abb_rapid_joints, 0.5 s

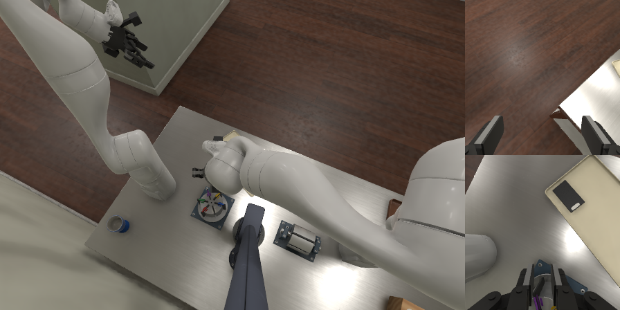R joints 116 31 35 114 -15 23 -55, 117 154 965, 21 29 -93, 36 -91 -20, 20. L joints -38 19 17 112 -43 67 126, 412 489 1067, 37 -44 -82, -74 -67 2, 85. Camera -102 19 1644, 40 13 -91, 31 -95 0
T_ROB_R: MoveAbsJ [116.0,30.8,35.2,113.9,-15.0,23.0,-55.0], vmax, fine, tool0;
T_ROB_R: g_MoveTo 20.0;
T_ROB_L: MoveAbsJ [-38.3,19.3,16.8,111.8,-43.4,67.1,126.1], vmax, fine, tool0;
T_ROB_L: g_MoveTo 85.4;

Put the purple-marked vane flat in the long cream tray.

T_ROB_R: MoveAbsJ [115.2,33.6,30.9,103.4,-9.8,38.1,-47.6], vmax, fine, tool0;
